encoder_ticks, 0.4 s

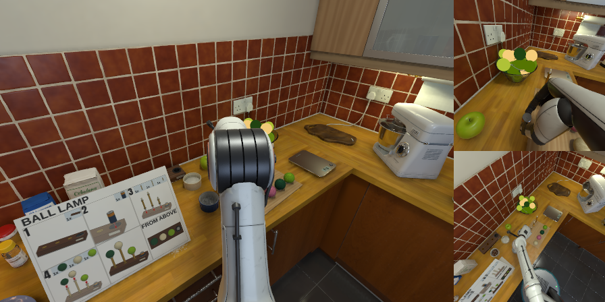R joints 37 25 93 -52 36 92, 621 -486 1046, 43 -4 -90, -14 -99 -3, 9, tips 21 45 176, 23 85 178, 9 64 89, -14 61 79, -31 59 72. Torso joints 543. Base. Head -42 32. Camera 8 95 1631, 63 -57 -53, -67 -74 0
2470,2332,3109,1457,2453,3099,9,21,45,176,23,85,178,9,64,89,-14,61,79,-31,59,72,543,0,0,2048,1571,2413

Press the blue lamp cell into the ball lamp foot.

2450,2363,3034,1697,2391,2783,0,23,65,170,26,66,171,9,64,89,-15,61,79,-30,59,72,543,0,0,2048,1571,2413
